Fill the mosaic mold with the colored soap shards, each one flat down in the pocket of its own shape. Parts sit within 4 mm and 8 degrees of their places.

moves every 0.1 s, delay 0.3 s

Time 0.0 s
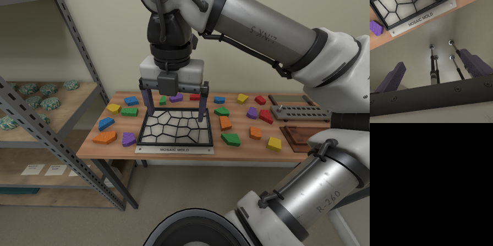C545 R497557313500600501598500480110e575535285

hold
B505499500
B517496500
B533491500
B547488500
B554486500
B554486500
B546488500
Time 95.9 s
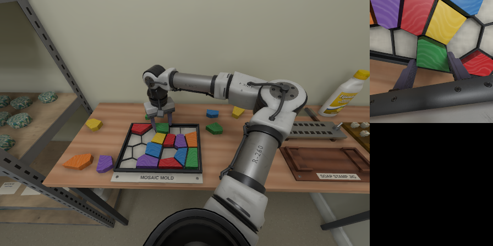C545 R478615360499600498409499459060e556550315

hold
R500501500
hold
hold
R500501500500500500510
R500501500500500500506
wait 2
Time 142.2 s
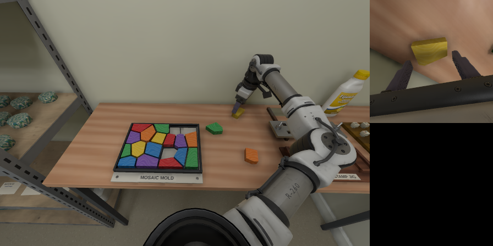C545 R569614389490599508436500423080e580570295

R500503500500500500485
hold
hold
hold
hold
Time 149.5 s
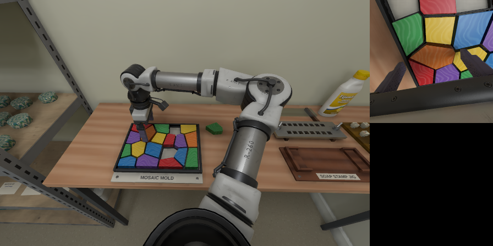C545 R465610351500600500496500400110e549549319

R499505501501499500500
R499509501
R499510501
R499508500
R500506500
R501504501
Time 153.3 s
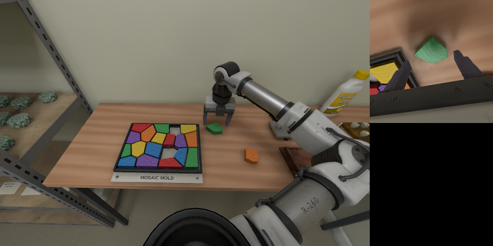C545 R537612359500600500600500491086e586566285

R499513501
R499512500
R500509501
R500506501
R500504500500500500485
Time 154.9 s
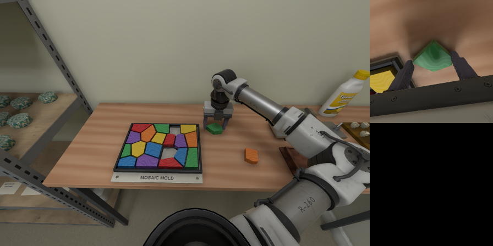C545 R536618360500600500600500491074e586569285

R453483466500473500500
R448491462499469500500
R447495462499468500500
R446499462499468500500
R447500462500469501500
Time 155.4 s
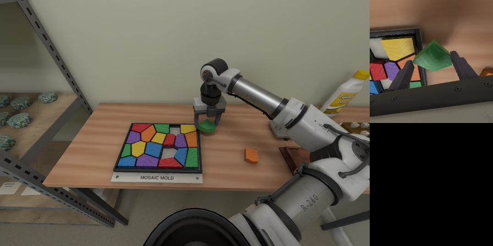C545 R525607353500600501599500512074e584564287

R451503464499471501500
R457506468499474501500
R468508477499481500500
R481508487500489500500
R492506495500495500500
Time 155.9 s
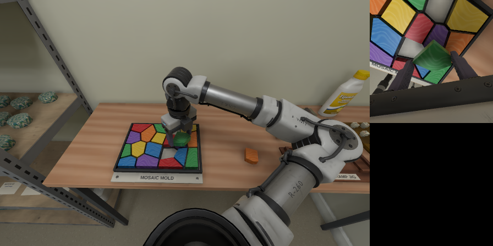C545 R496605332500600501575499566074e577563297

R497505498
hold
hold
hold
R500503502500501501500
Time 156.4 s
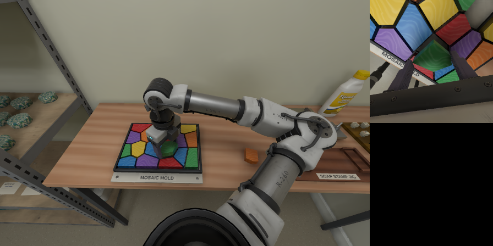C545 R487608326501600500561499579074e573564304

R499507503
R499510503
R500512501
R500511500
R500510500
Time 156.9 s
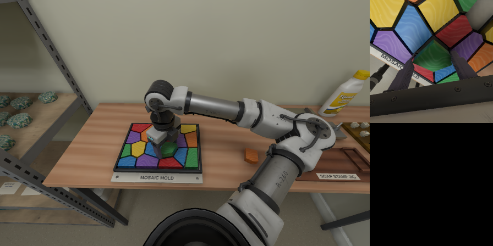C545 R486611326500600500562500579074e573566304

R500507500
R500505500
hold
R500502500500500501500
hold
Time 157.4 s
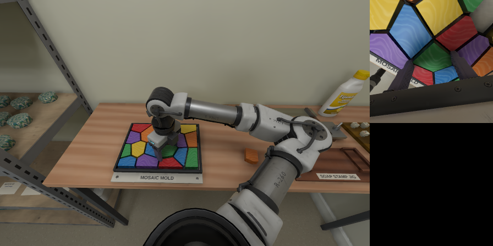C545 R486615326500600500562500579074e573568304

hold
R500502500499500500510
R500502500499500500505
hold
hold
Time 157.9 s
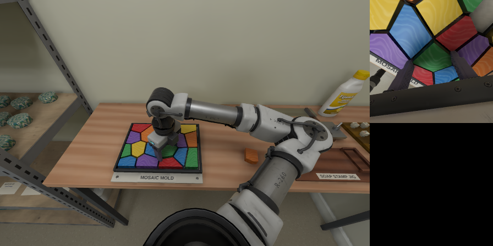C545 R486615327499600501562500579074e573568304

hold
hold
hold
R501496500
R504490500500502500476
R518484500500508500500
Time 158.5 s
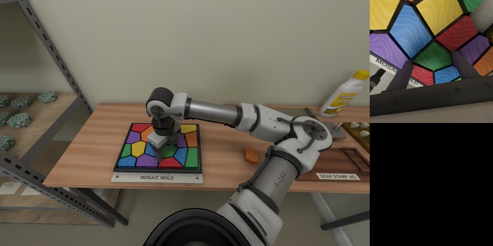C545 R486615327500600501562500579079e573568304

R535483499500514500500
R549486499499520500500
R555490499499523500500
R557494499500524500500
R558496498500524500500e524493441
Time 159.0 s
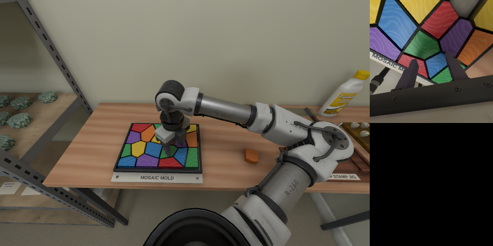C545 R496609326500600501572500570055e578566297

R558497498500524500500e518484440
R558498499500525499500
R558500499500524499500
R558502499499524500500
R559502499500524500500
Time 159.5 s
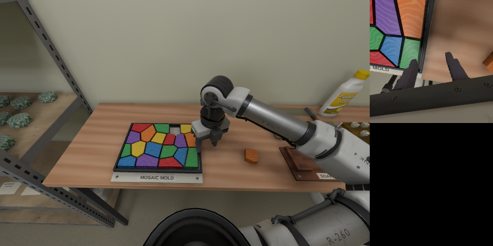C545 R525606325499600501594501534055e591564269

R558503499500524499500
R554505499500522499500
R547508499500520499500
R534509499500514499500
R520508499500508499500
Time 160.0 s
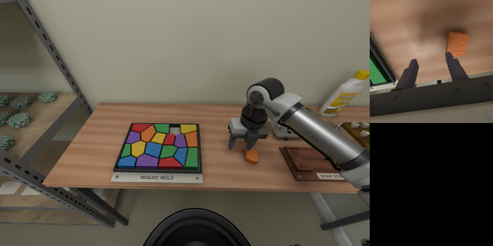C545 R555607324500600500600500492055e595565246

R508506500
R502504500500501500500
R500502500
R500501500
hold
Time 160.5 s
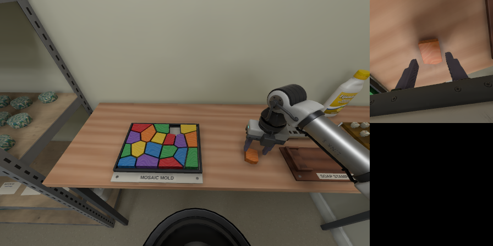C545 R567611323500600500597500474055e595568239

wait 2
R500503501
R500507502
R500511502
R499512502
R499511501
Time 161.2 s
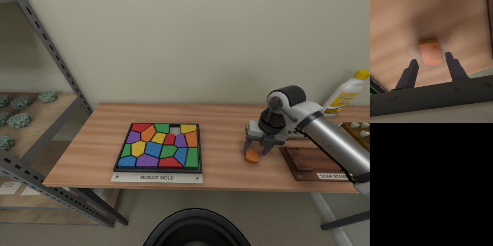C545 R567612324500600500597500474055e595568239

R500509500
R501506499
R500503500
hold
R500501500
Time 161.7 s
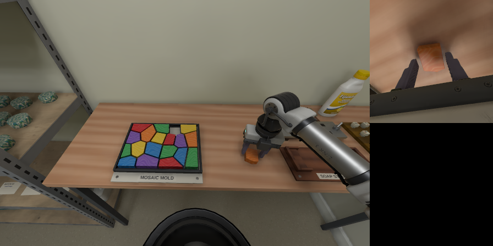C545 R567618324500600500597500474055e595571239

R500501500500500500485
R500500500
hold
hold
hold
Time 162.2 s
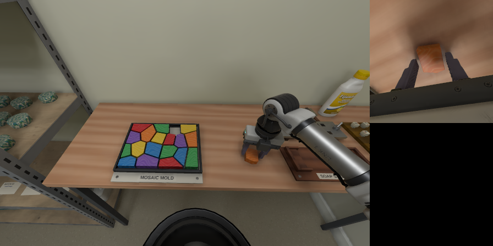C545 R567618324500600500597500474055e595571239

hold
R500499500
R500494500
R499487500
R492478503500499500500
R483472507500498500500
R469475513500496500500
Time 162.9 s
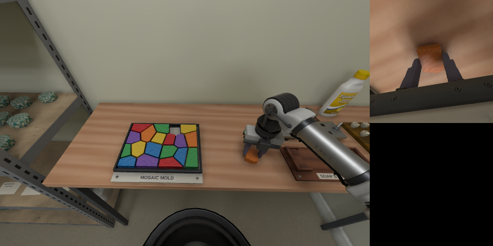C545 R567617324500600500597500474043e595571239

R458483518500495500500
R452490520500494500500
R451492521500494500500
R450494521500494500500
R450496521500494500500
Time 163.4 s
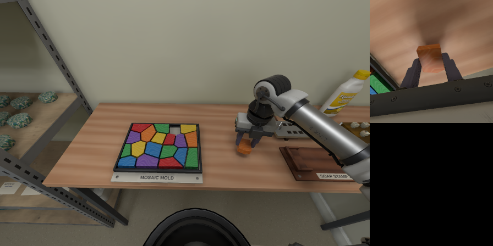C545 R556606329500600500598500479043e595564249

R450498521500494501500
R450499521500494501500
R450500521500494500500
R450501521500494500500
R451502521501494500500
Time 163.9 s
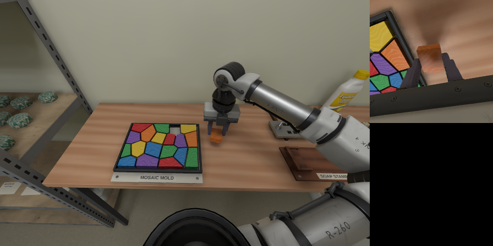C545 R531604340500600500599500490043e589559273

R451503521501494501500
R454505519500495500500e471495537
R460507517500495500500
R472508512
R483508507501498501500
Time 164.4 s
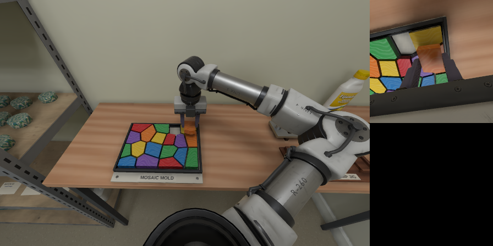C545 R505604351500600500600500500043e576556297

R493506503
R498504501
hold
hold
R500500500
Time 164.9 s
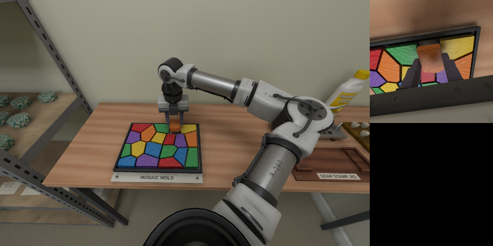C545 R492608356500600500600500505043e567556307

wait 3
R500503500
R499507500499499500500
R499510500
R499511501
R500511500
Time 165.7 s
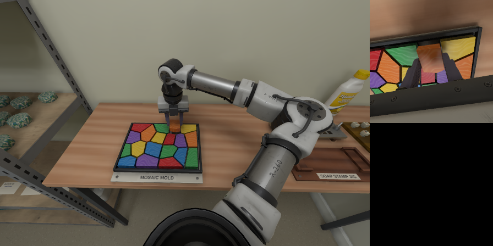C545 R492609357500600500600500505043e567557307

R500510500
R500507500
R500505500
hold
hold
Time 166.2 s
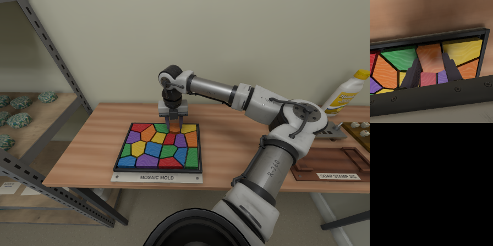C545 R492614357500600499600500506043e567559308

hold
R500502500500500501510
R500502500500500501506
hold
hold
hold
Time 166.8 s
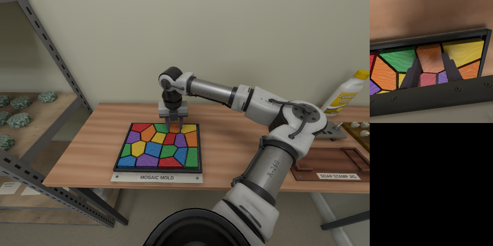C545 R492615357500600500600500506043e567560308

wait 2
R501498500
R501492500
R503480501
R505466500500500500540
R514458500500500500540
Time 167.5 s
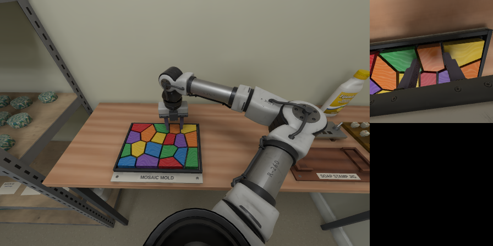C545 R492615357500600500600500506049e568560308

R523456500500500500540
R534461500500500500540
R542467499500500500540
R548476499500500500540
R551483499500500500528
